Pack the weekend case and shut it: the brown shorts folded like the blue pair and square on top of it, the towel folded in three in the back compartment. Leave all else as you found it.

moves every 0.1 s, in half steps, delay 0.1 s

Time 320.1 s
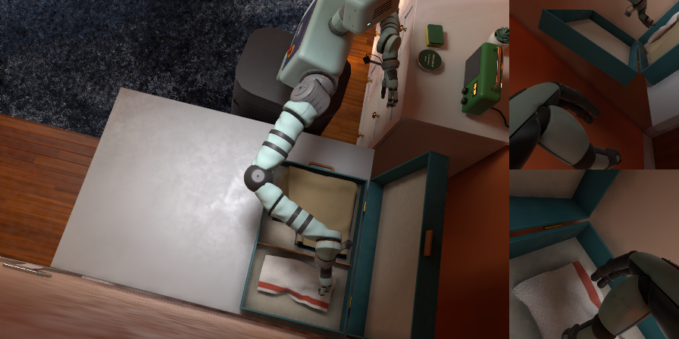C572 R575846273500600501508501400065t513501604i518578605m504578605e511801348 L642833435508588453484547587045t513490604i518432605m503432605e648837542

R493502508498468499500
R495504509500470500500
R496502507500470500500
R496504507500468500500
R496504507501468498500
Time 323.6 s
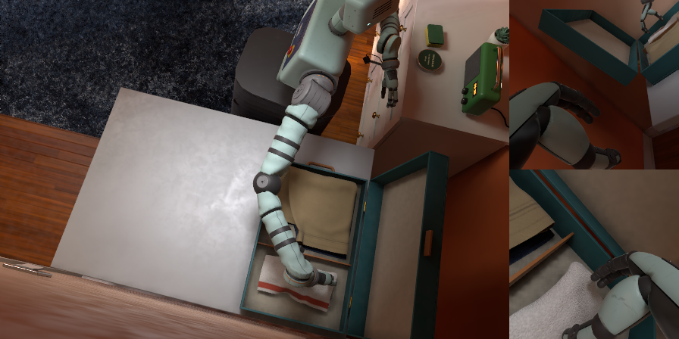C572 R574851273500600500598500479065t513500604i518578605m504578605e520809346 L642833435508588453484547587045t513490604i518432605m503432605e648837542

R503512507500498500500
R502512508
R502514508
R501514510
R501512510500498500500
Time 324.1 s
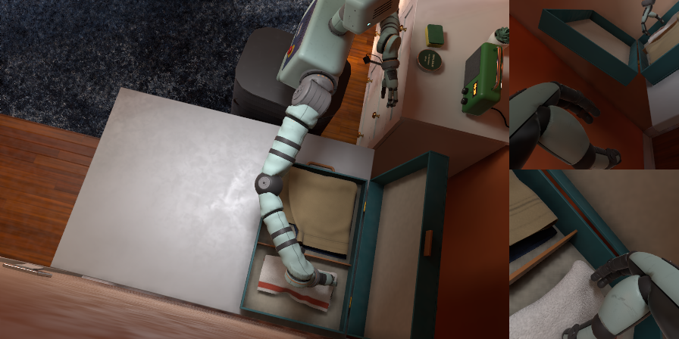C572 R575854273500600500598500480065t513500604i518578605m504578605e521811346 L642833435508588453484547587045t513490604i518432605m503432605e648837542

R500512512
R500512512
R500512512
R500512512
R499512513
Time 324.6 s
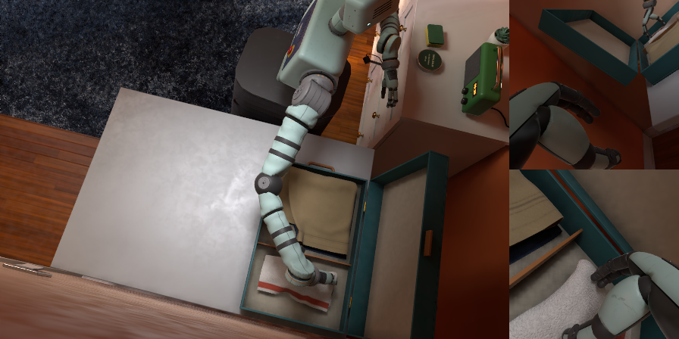C572 R575856274499600500598501481065t513500604i518578605m504578605e521812346 L642833435508588453484547587045t513490604i518432605m503432605e648837542

R499512513
R499510513
R500510512
R500512512
R502512513
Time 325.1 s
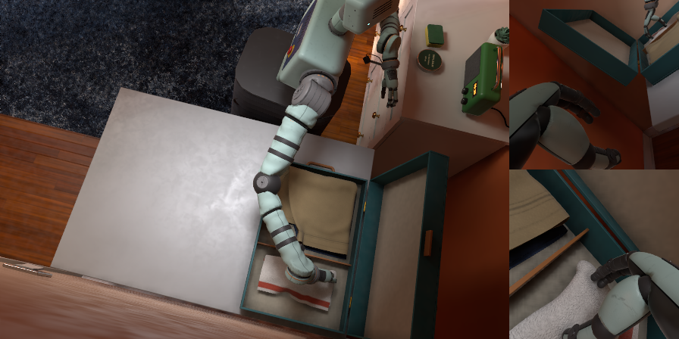C572 R576859276500600500598500481065t513500604i518578605m504578605e520814347 L642833435508588453484547587045t513490604i518432605m503432605e648837542

R501512514
R499510513
R500510512
R500512512
R501512514
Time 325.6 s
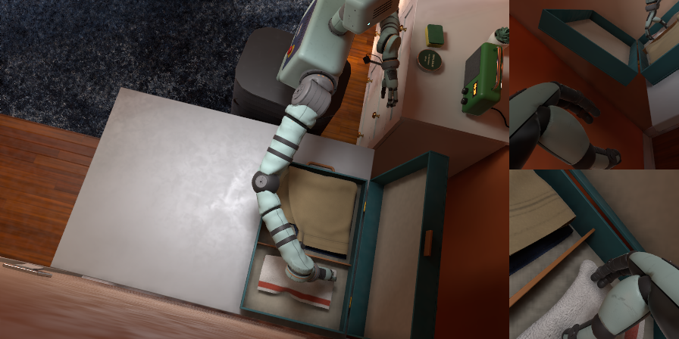C572 R576861278500600500598500481065t513501604i517578605m504578605e520815349 L642833435508588453484547587045t513490604i518432605m503432605e648837542

R499510513
R498508511
Ri501500500
hold
hold
R498496508m501500500
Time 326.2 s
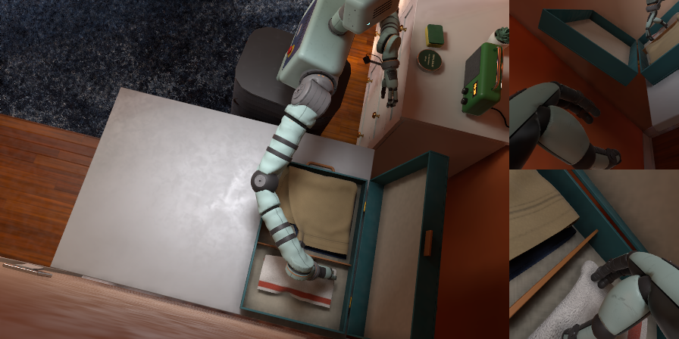C572 R577862279500600500598500481065t513500604i517578605m503578605e519816349 L642833435508588453484547587045t513490604i518432605m503432605e648837542

R496484507
R494476506
R490470505
R484466504
R477466503503502499500
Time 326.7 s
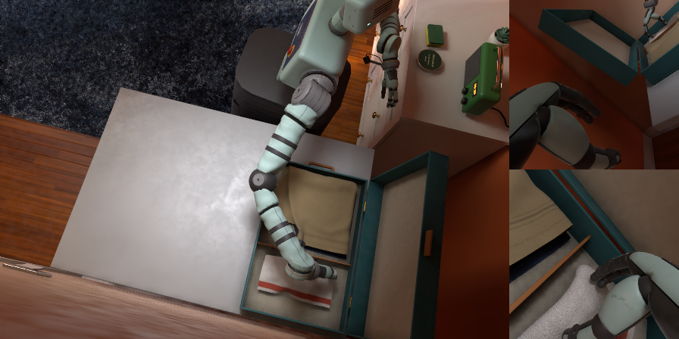C572 R575856279499600500598500481065t513500604i518578605m504578605e517813349 L642833435508588453484547587045t513490604i518432605m503432605e648837542

R471468501
R466470498501502498500
R462472498
R461474499500502500500
R461474499
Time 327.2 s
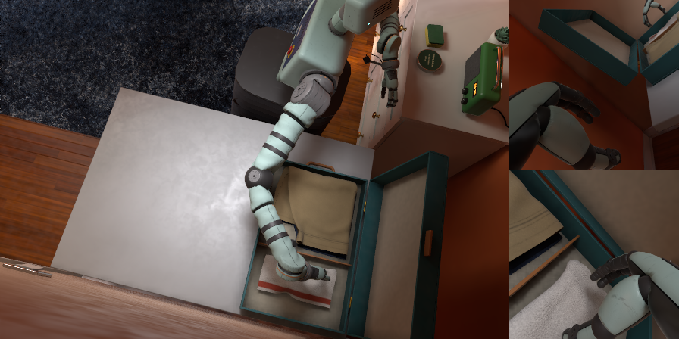C572 R566846277500600500598500479065t513500604i518578605m504578605e513808349 L642833435508588453484547587045t513490604i518432605m503432605e648837542

R460476501500502500500
R457480502500504500500
R455482505
R455482508502502501500
R458484507
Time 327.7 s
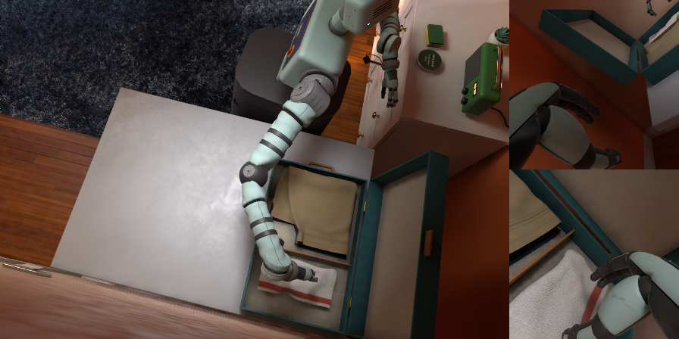C572 R554839276500600500597500476065t513500604i518578605m504578605e509804351 L642833435508588453484547587045t513490604i518432605m503432605e648837542

R461486507500502500500
R464488506
R471490506500502500500
R476494504
R486498503
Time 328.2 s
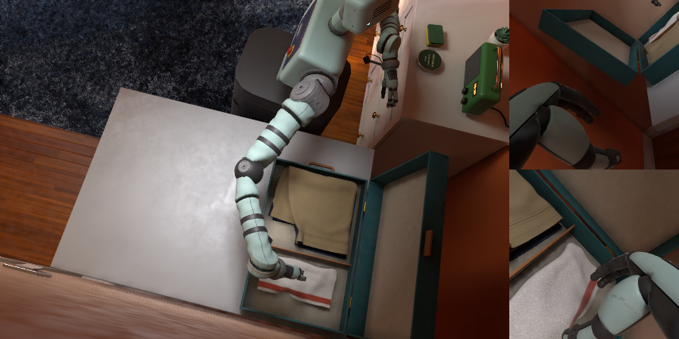C572 R545835277500600499597500474065t513500604i518578605m504578605e505802353 L642833435508588453484547587045t513490604i518432605m503432605e649837542

hold
R500502504
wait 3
R500502504
R504502505503500499500
R506502506
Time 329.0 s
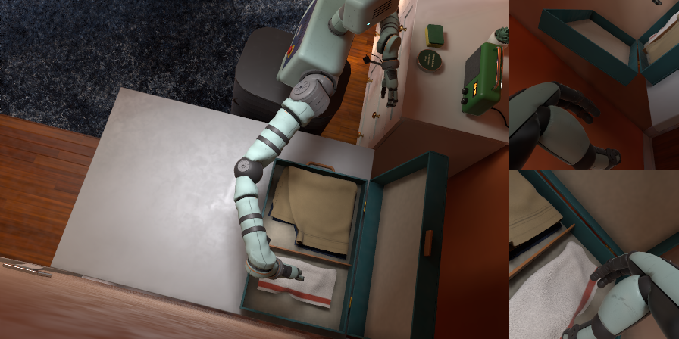C572 R544835277500600500597500474065t513500604i518578605m504578605e504801353 L642833435508588453484547587045t513490604i518432605m503432605e649837542

hold
hold
hold
R502510501498500499500
R505520499496500500500
R508530495495500501500
